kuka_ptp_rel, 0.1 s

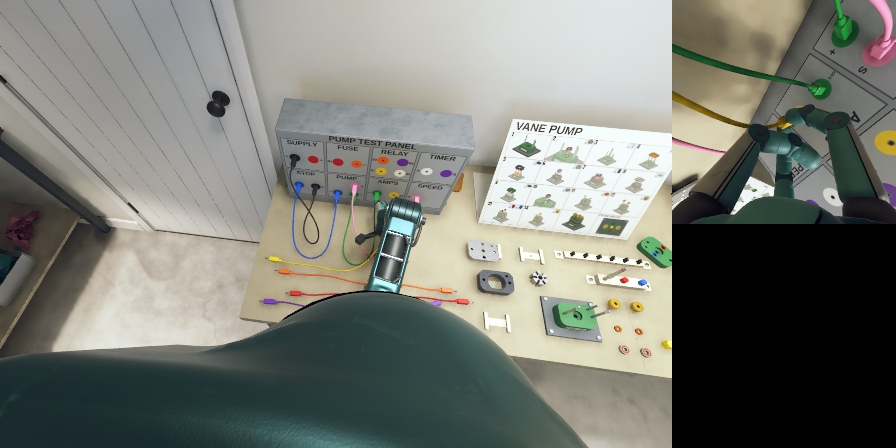R joints 0 13 86 2 -88 -10, 591 23 930, 77 14 -62, 61 11 79, 20, tips 0 29 106, 10 6 148, -13 7 150. Torso joints 811. Base. Head 18 61. Camera 93 21 1688, 47 16 -87, 32 -95 0

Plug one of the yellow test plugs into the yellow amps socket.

PTP_REL {A1 -0.07, A2 0.26, A3 -0.44, A4 -0.01, A5 0.17, A6 0.06}
GRIP(5.2)
